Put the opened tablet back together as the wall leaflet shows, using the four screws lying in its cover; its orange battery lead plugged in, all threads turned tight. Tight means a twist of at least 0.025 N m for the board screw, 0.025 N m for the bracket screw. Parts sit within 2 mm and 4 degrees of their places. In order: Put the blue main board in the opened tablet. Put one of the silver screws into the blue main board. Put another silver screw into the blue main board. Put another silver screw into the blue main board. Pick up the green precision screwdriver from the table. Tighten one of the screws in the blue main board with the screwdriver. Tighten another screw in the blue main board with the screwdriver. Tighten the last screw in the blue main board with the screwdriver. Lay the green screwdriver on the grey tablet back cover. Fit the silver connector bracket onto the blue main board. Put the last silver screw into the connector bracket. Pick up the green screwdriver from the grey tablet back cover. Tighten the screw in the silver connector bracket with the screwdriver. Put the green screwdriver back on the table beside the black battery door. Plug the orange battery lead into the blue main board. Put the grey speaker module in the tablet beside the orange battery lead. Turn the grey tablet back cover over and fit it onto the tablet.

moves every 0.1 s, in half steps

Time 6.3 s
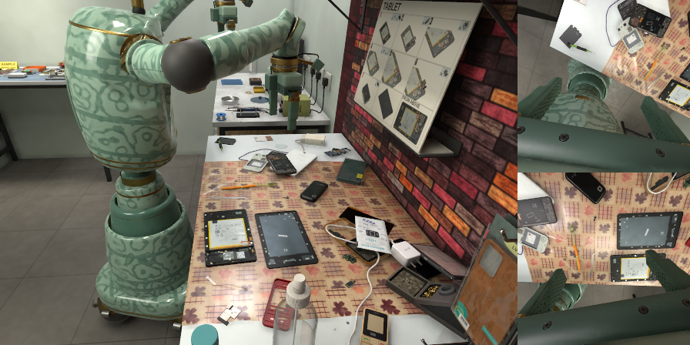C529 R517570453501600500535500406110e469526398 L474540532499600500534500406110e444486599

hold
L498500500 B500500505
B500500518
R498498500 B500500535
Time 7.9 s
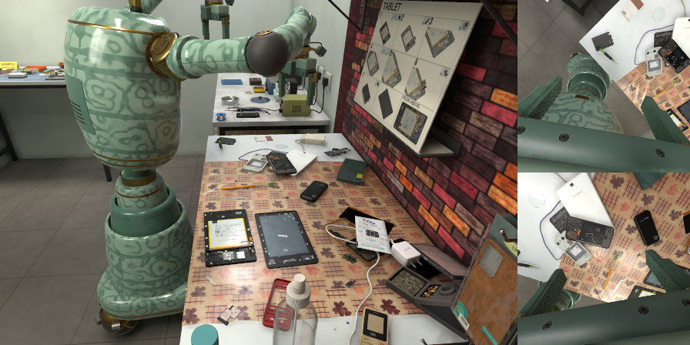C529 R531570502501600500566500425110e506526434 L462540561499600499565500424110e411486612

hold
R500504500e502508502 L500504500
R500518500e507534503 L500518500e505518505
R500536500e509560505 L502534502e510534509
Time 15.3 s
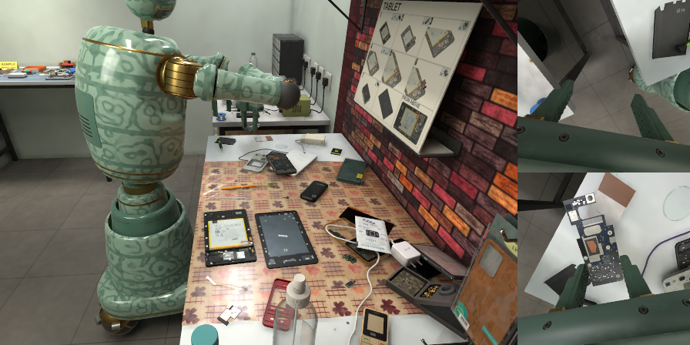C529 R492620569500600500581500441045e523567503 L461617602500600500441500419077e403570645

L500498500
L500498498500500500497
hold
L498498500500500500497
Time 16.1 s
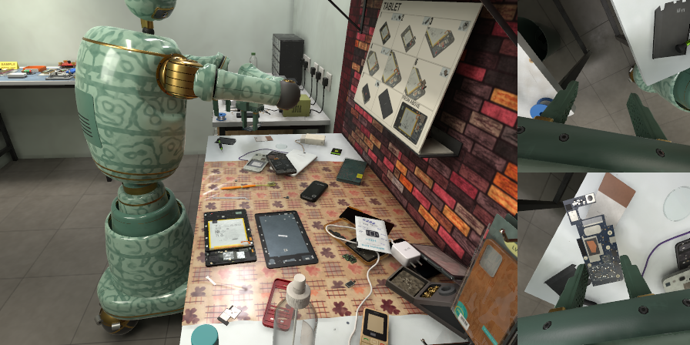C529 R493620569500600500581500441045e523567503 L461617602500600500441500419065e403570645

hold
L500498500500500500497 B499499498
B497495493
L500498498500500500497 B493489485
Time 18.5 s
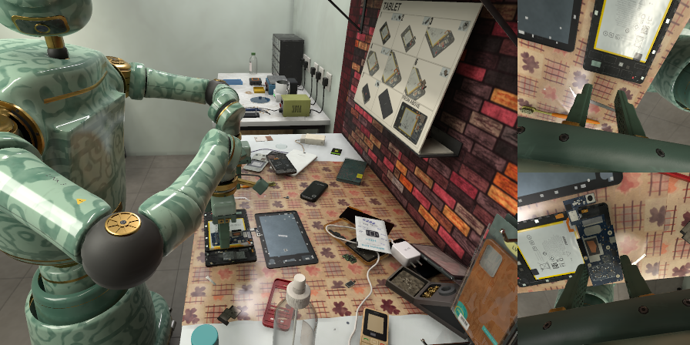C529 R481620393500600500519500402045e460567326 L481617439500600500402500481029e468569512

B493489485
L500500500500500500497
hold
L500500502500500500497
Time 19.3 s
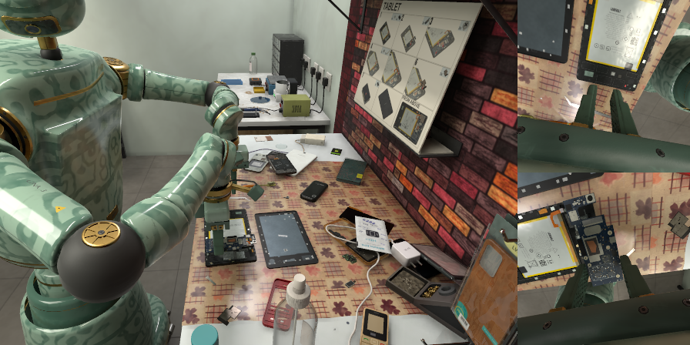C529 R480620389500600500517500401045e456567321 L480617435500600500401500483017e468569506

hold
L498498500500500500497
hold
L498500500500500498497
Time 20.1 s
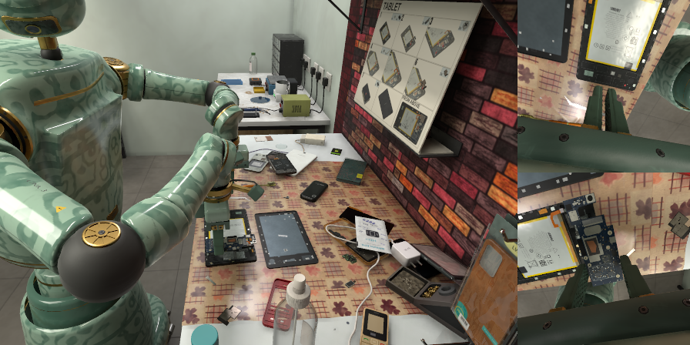C529 R480620389500600500517500401045e456567321 L480617435499600500401499483000e469569506

R498504500 L500506500
R498520502 L498534498
R497536505 L494562499500502498500
R497542507 L494576499
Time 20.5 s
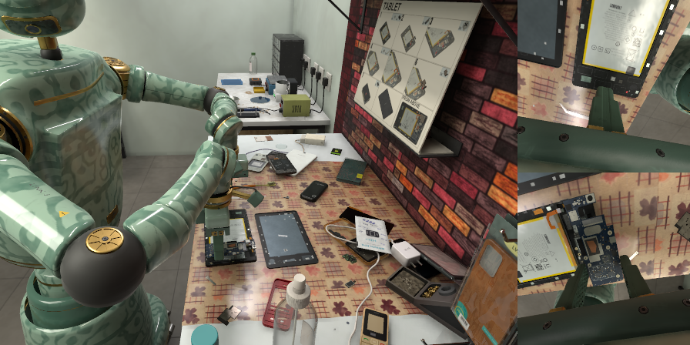C529 R479626390500600500517500401045e455569321 L479626435500600500401500484000e467574506

R497540507 L494570499
R497530505 L496550499
R498520502 L498530500
R498510500 L498516500
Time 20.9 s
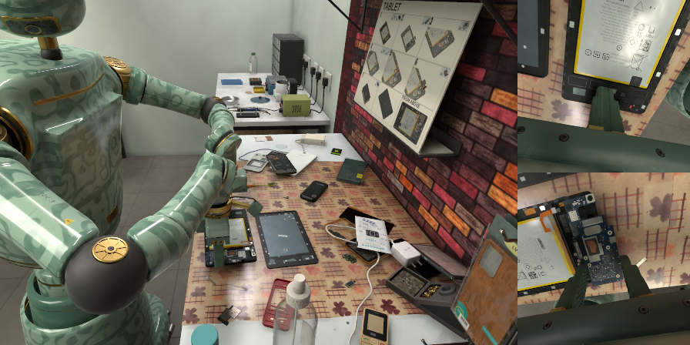C529 R479632391500600500517500401045e455574322 L479636435500600500401500484000e464582506

L498512500e494516499
hold
hold
hold
hold
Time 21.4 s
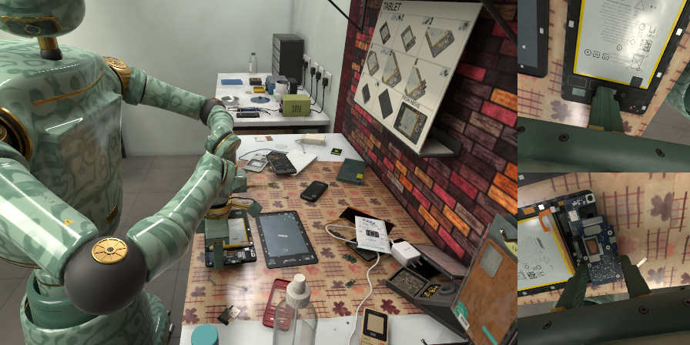C529 R479632391500600500517500401045e455574322 L479636435500600500401500484000e464583506

R500504502500502500500
R501510506
R501508508
R500504510
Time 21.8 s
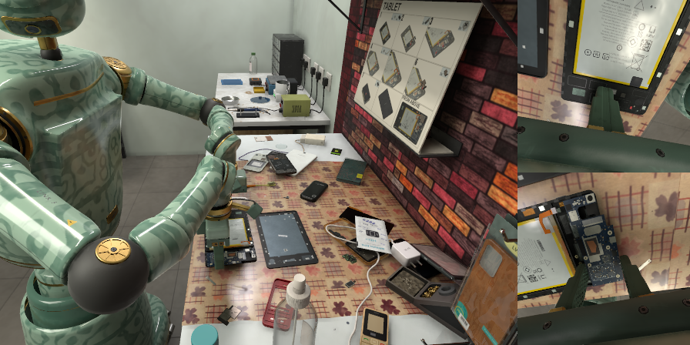C529 R479633392500600500516500401045e455575323 L479636435500600500401500484000e464583506

R498500512
R498500512
R498500512
R498500511
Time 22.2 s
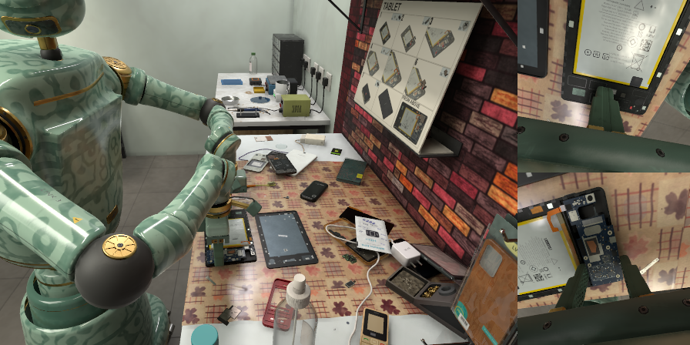C529 R479634395500600500516500401045e456576325 L479636435500600500401500484000e464583506

hold
R500498502
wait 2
R500500500500500500510
R500500500500500500506
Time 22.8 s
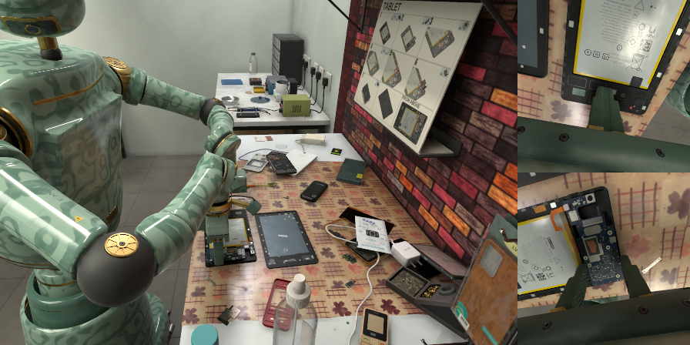C529 R479633395500600500516500401046e456576326 L479636435500600500401500484000e464583506

hold
hold
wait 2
R500498500
R500492500
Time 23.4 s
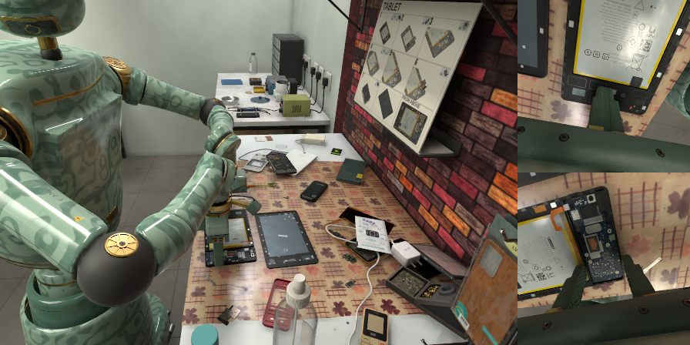C529 R479633395500600500516500401051e456575326 L479636435500600500401500484000e464583506

R500486500
R500480498
R500478498
R500484500
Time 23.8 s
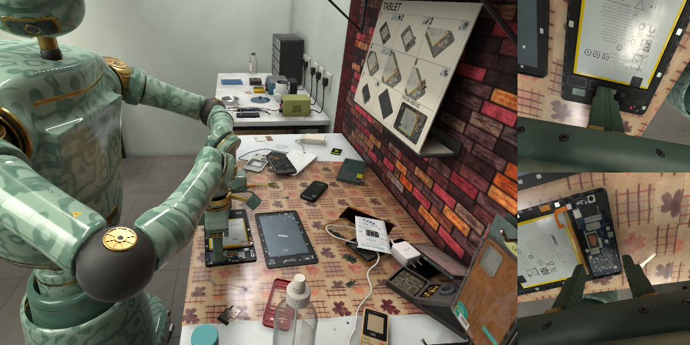C529 R478629395500600500516500401051e457573326 L479636435500600500401500484000e464583506

hold
hold
hold
R500500500500500500460
R500500500500500500460
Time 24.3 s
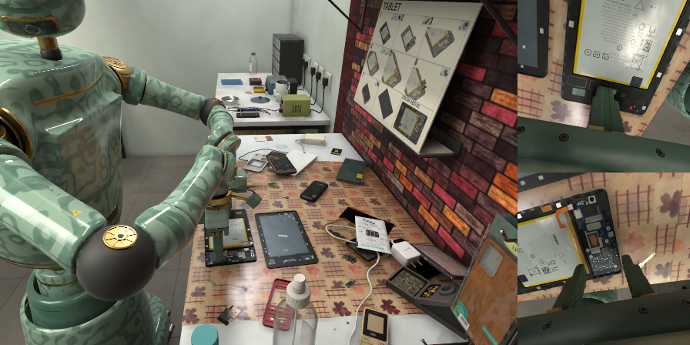C529 R479629395500600500516500401033e457572326 L479636435500600500401500484000e464583506

R500500500500500500460
R500500500500500500482
hold
hold
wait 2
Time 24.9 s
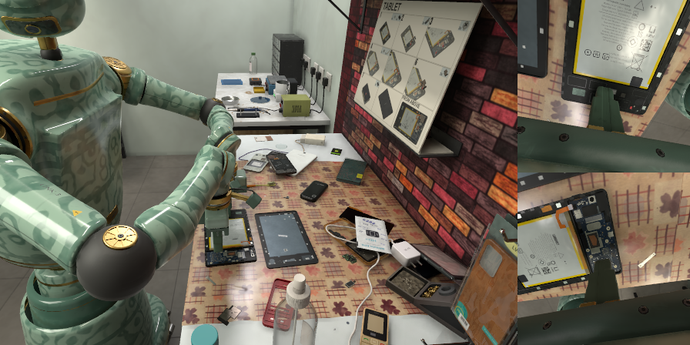C529 R479629395500600500516500401000e457572326 L479636435500600500401500484000e464583506

R512508502
R536522508
R540528510
R523524504
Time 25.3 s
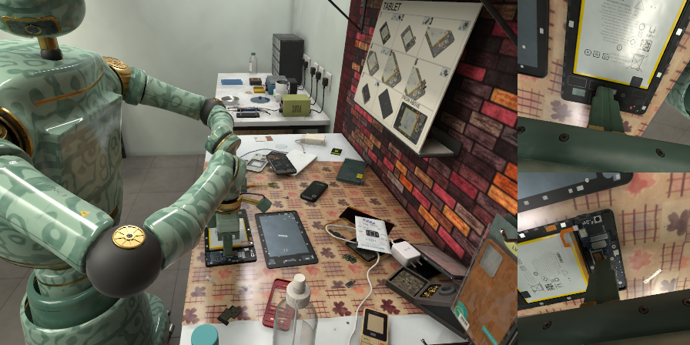C529 R485633397499600500516500401000e458575329 L479636435500600500401500484000e464583506

R506516499
hold
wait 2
R500502500
R500504500e496510503
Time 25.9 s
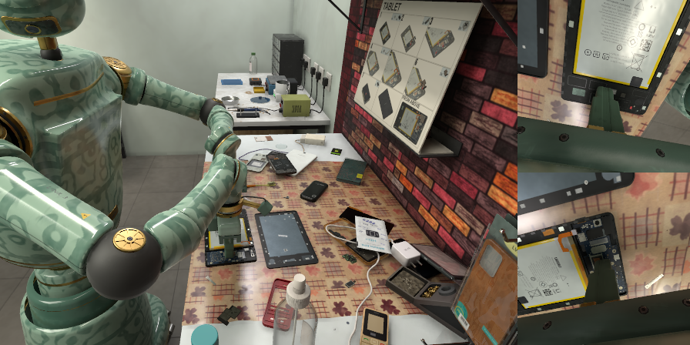C529 R485635396500600500516500401000e457576329 L479636435500600500401500484000e464583506

R500504500
hold
hold
R500502500
hold
R500500500
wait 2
R500508500
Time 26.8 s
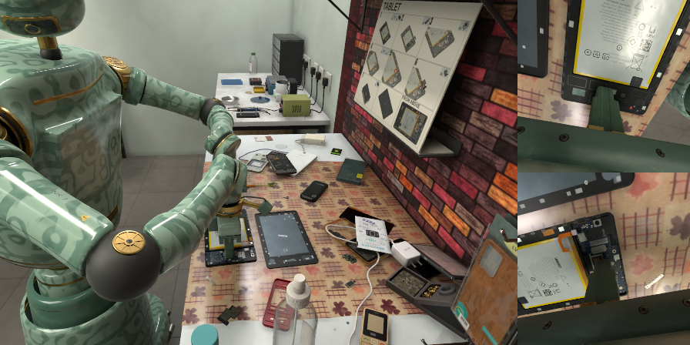C529 R485635396500600500516500401000e457577329 L479636435500600500401500484000e464583506

R500516500
R500520500
R500524500
R500526500
hold
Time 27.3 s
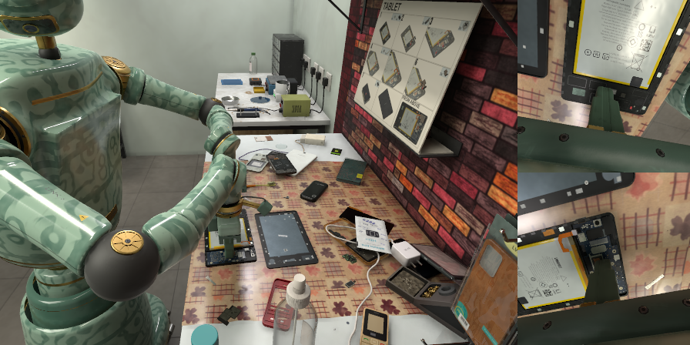C529 R485635396501600500516500401000e457577329 L479636435501600500401501484000e464583506

hold
R500508498500500502524 L499470506490502502524
R502490500500498502500 L498436514474506500500
R516464499498482500500 L498428525449510498500
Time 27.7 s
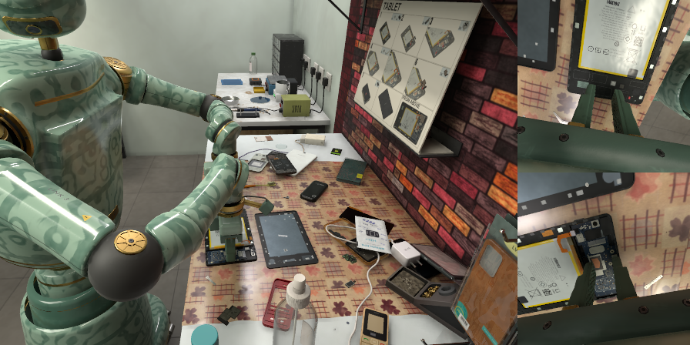C529 R485633396499600500518500402024e457576329 L479628436501599487401499487024e462581511

R532446499496462503500 L493444534429514497500
R548456498497444505500 L494454539416518495500e370546624
R559480499495434505500 L496456539414518496500e365536603
R562494496495430505500 L496456537414516496500e375524579
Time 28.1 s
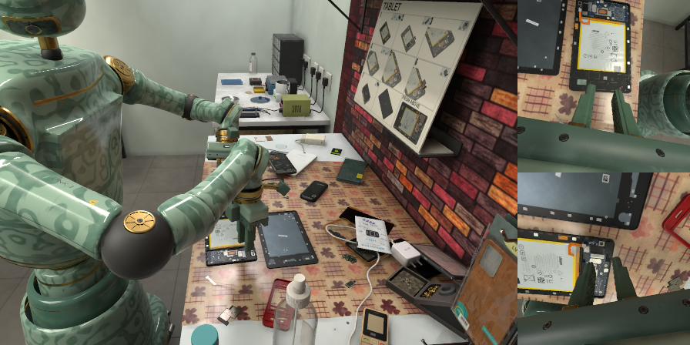C529 R496626396497600496556498417024e461572334 L478618444497575434400496500024e439589535

R562494494495428505500 L498456537418514493500
R562494494495428505500 L500472524446508495500
R564492494494426503500 L504488510
R562494494496428503500
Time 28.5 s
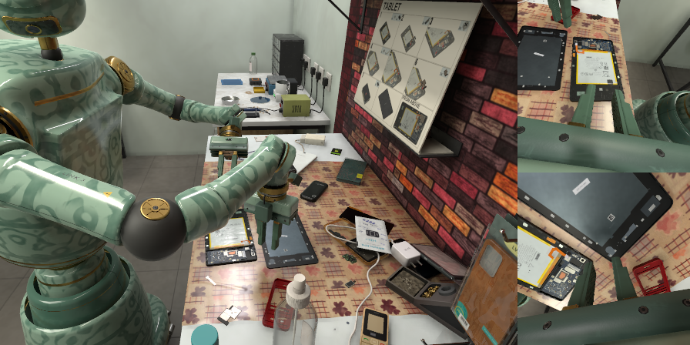C529 R509625395497600491590499457024e463573343 L478613448495552414400500505024e426591542

R560498494496430503500
R552512496496442503500
R536530498496458501500
R518538497498478500500
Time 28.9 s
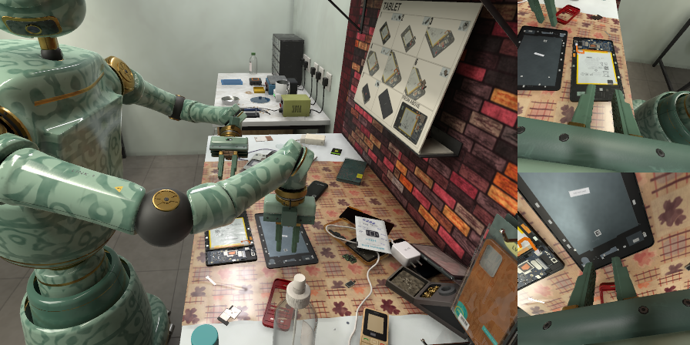C529 R519629394499599488600501493024e464574352 L478613448496552414400500505024e426591542

R506536499498492498500
R502522500 L498498500
R500510500500500498500
hold
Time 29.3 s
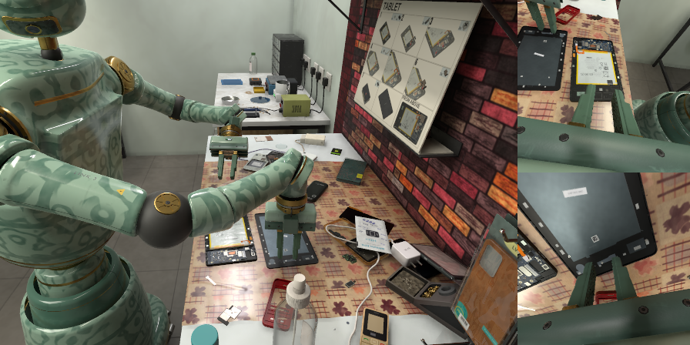C529 R519633394499599488600500495024e464577354 L478613448495552414400500505024e426591542

R498500500
R498500500500500500488
R496504501
R494508501
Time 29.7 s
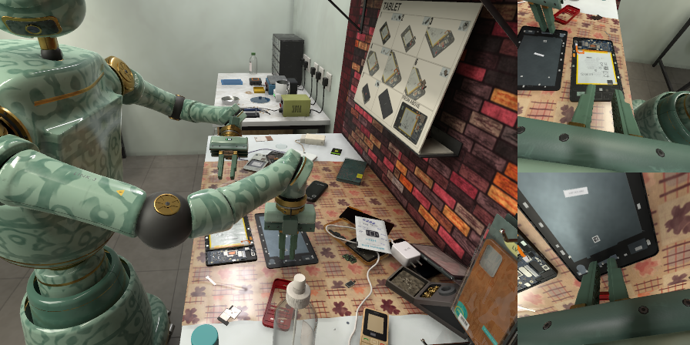C529 R519633394499599488600500495012e464577354 L478613448495552414400500505024e426591542

R496512503
R498514502
R500510502
R500504502
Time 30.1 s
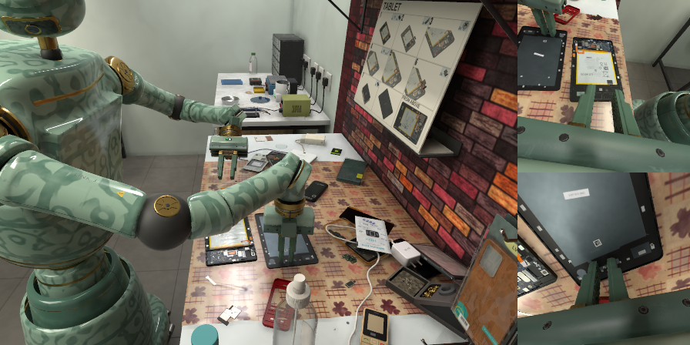C529 R519635394499599488600500495012e463578354 L478613448495552414400500505024e426591542

hold
hold
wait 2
R498500500
hold
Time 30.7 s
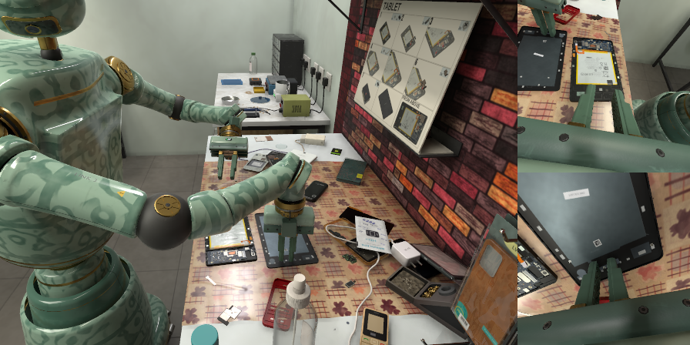C529 R519635395499599488600500495012e463578355 L478613448495552414400500505024e426591542

hold
hold
R500500500500500500497
hold
R500500500500500500497
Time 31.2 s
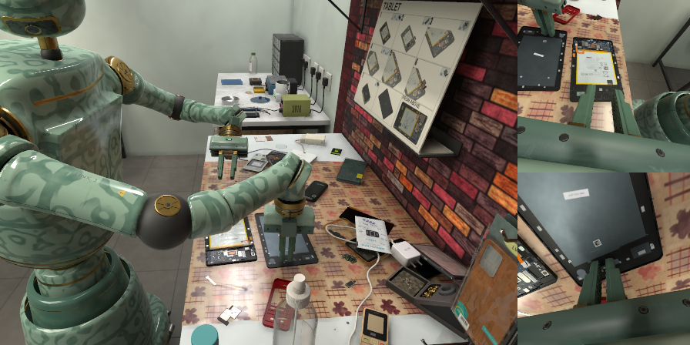C529 R519635395499599488600500495000e463578355 L478613448495552414400500505024e426591542

hold
hold
R498500498
hold
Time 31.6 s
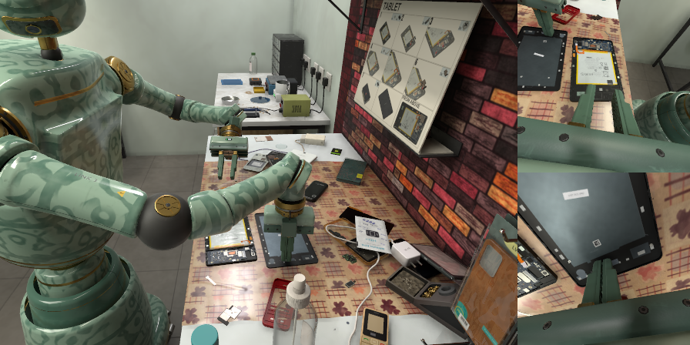C529 R519635395499599488600500495001e463578355 L478613448495552414400500505024e426591542

hold
hold
R487460510510500498500 L496496478
R470424525522500498500 L493492459
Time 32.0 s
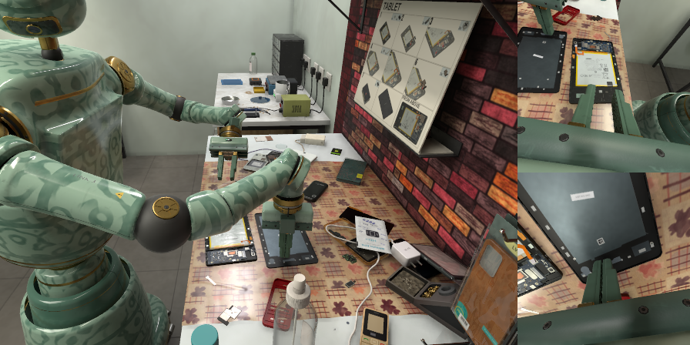C529 R517630396500600492600499495001e463578352 L478613446495551414400500505024e426592541

R444420544542500497500 L491486447
R421440562559500499500 L492488451
R408450572567500499500e455556424 L495492458
R404450572569500499500 L497494466
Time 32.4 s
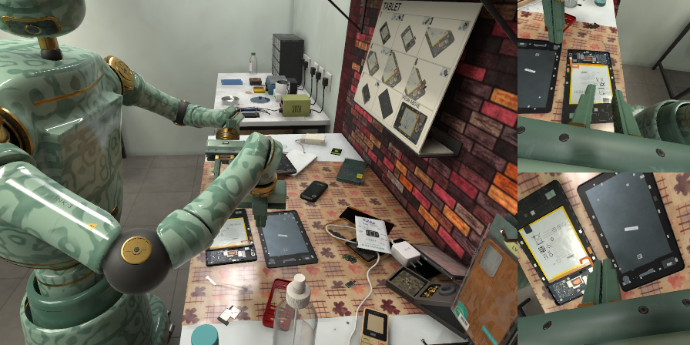C529 R501617408502595532600499495001e458582337 L477611436495552414400500505024e431595537

R404452572569500499500 L495496470
R404452572568500497500 L496496472
R407452574568498497500 L498498478
R412452569564498498500e421588499 L499498482
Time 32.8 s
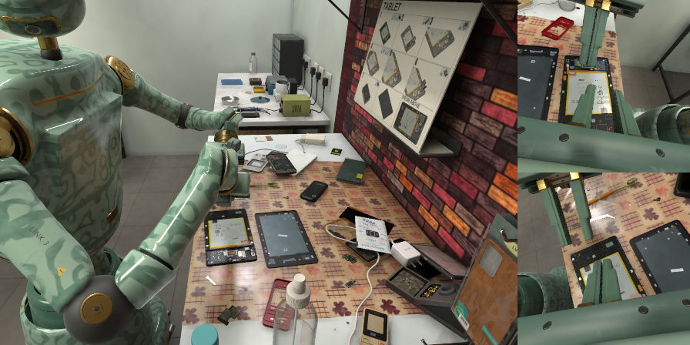C529 R482608423504569572600499495001e444598329 L476610431495552414400500505024e434596533

R442468544542500499500 L500500486
R478486516518500499500 L498498486
L499500492
hold
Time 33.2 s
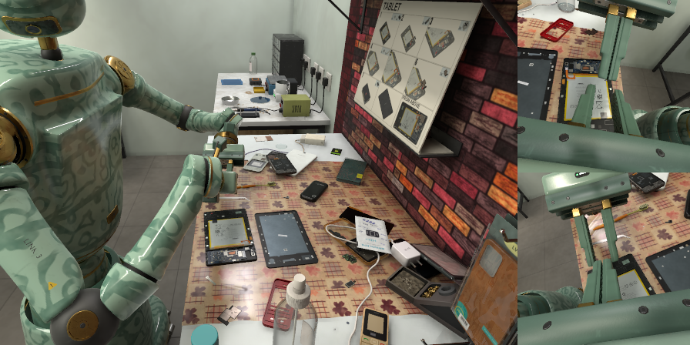C529 R477605427505559581600499495001e437606329 L476610428495552414400500505024e435597531

hold
hold
hold
L499494496500500498488
L501488492
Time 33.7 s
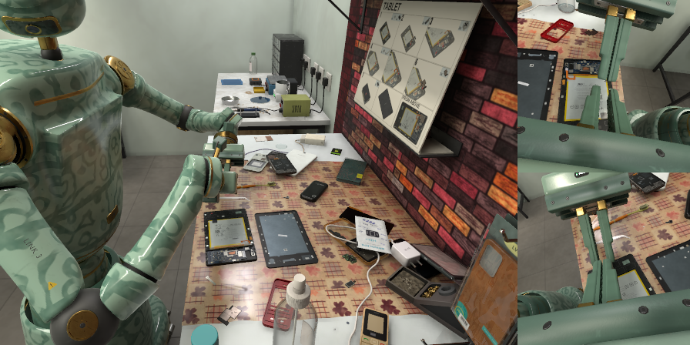C529 R477605427505559581600500495001e437606329 L476610428496551414400500505012e435597531

L500490488500500500500
L500496486
L500498488
L500498490
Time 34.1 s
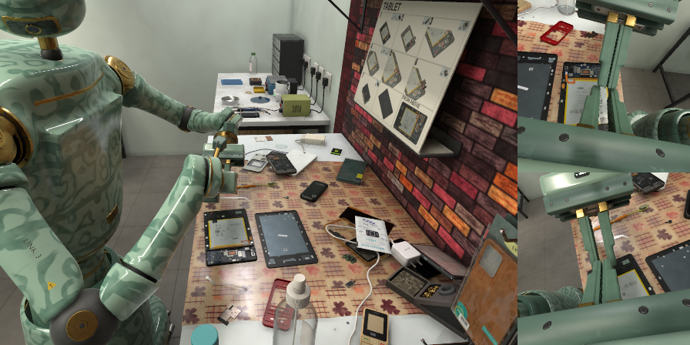C529 R477605426505559581600499495001e437606329 L476609426496552415400500505012e437597530

hold
hold
L497496496
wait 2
L498496500
L499496504
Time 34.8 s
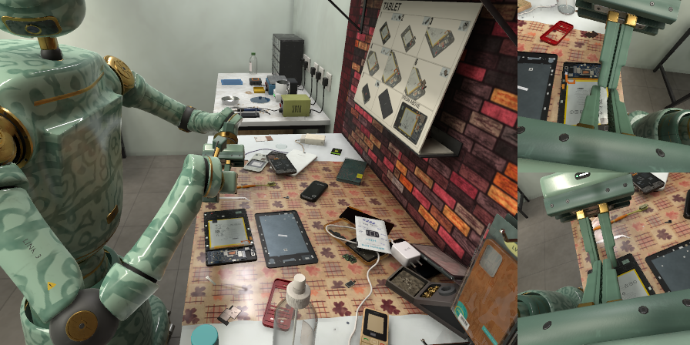C529 R477605426505559581600499495001e437606329 L476609425496552415400500505012e437598529

hold
hold
hold
L498498500500500500494
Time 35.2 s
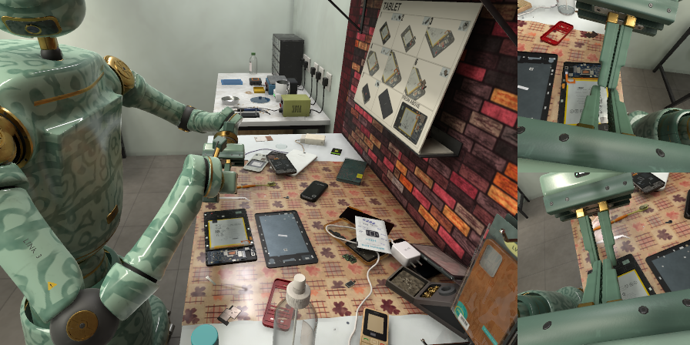C529 R477605427505559581600499495001e437606329 L476609426496552415400500505012e437597530

hold
hold
hold
hold
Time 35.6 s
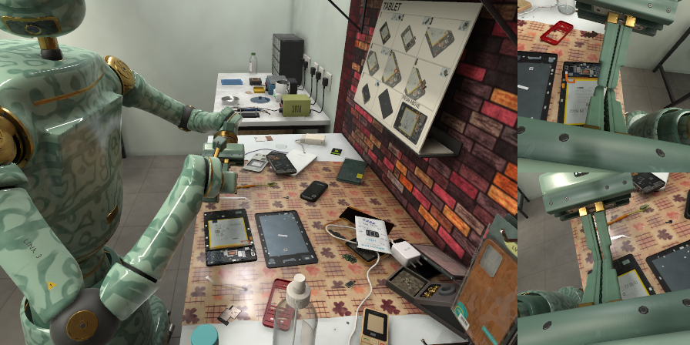C529 R477605427505559581600500495001e437606329 L476609426496552415400500505003e437597530

hold
L500498498498500500497
hold
hold
L500498498500500498505
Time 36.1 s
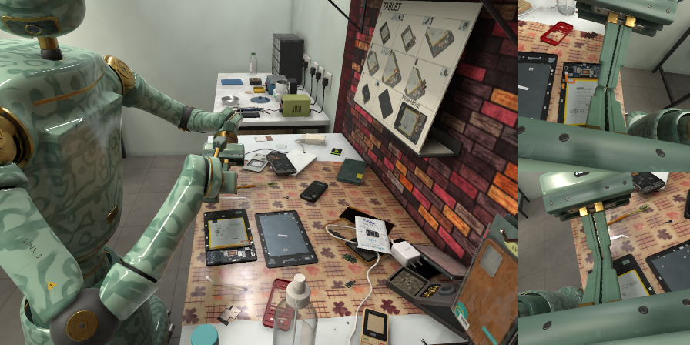C529 R477605426505559581600499495001e437606329 L476609426495551414400500505002e437597530

hold
L498498498500500500500
hold
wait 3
R498500502500500500511
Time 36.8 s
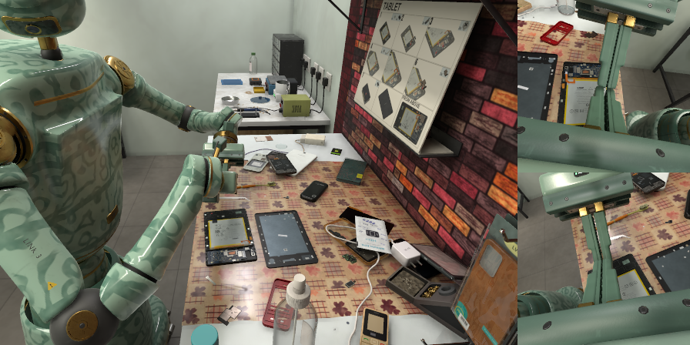C529 R477605426505559581600500495001e437606329 L476609426496552415400500505002e437597530

hold
L500498498500500500490
L500500500500500500500
hold
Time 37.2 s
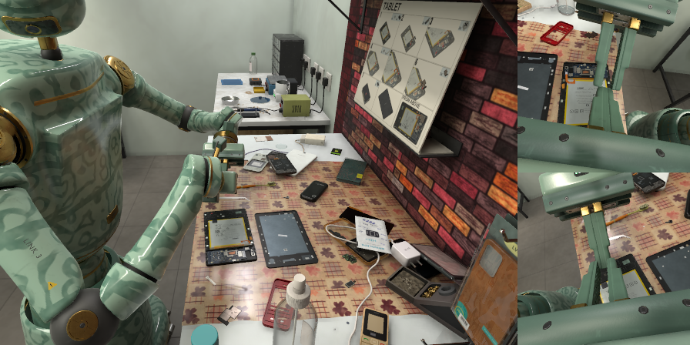C529 R477605427505559581600500495011e437606329 L476609426496552415400500505000e437597530

hold
hold
hold
hold
